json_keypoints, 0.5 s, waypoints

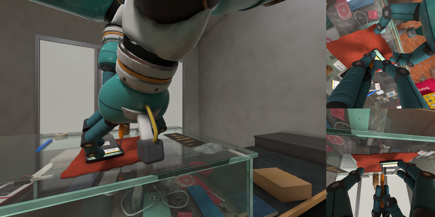R 418 -49 46, 72 8 -69, -11 99 0, 75, tips 0 -47 146, 12 45 147, -12 45 147. L 450 -33 99, -1 0 -100, -87 50 1, 0, tips 0 -8 135, 12 -19 156, -12 -16 157. Base. Head -22 0. Camera 191 -34 113, 92 -38 0, -38 -92 0
{"right": {"points": [332.6, -59.1, 129.0, 423.8, -96.2, 45.6, 413.0, -1.9, 45.8], "thumb": [0.0, -46.7, 145.6], "index": [11.5, 45.3, 146.6], "middle": [-11.5, 45.3, 146.5]}, "left": {"points": [451.1, -33.2, 218.7, 441.8, -27.9, 98.7, 459.1, -37.8, 98.6], "thumb": [0.0, -8.3, 135.1], "index": [11.5, -19.0, 156.2], "middle": [-11.5, -16.0, 157.1]}, "base": [0.0, 0.0, 0.000], "head": [-0.391, 0.001]}

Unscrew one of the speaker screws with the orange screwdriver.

{"right": {"points": [332.9, -59.2, 129.4, 424.1, -96.2, 46.1, 413.3, -2.1, 46.3], "thumb": [0.0, -46.3, 145.3], "index": [11.5, 45.0, 146.1], "middle": [-11.5, 45.0, 146.4]}, "left": {"points": [453.5, -48.5, 215.9, 443.8, -51.1, 95.9, 462.2, -43.4, 96.0], "thumb": [0.0, -16.7, 128.6], "index": [11.5, -12.0, 155.2], "middle": [-11.5, -11.2, 156.2]}, "base": [0.1, -0.2, 0.001]}
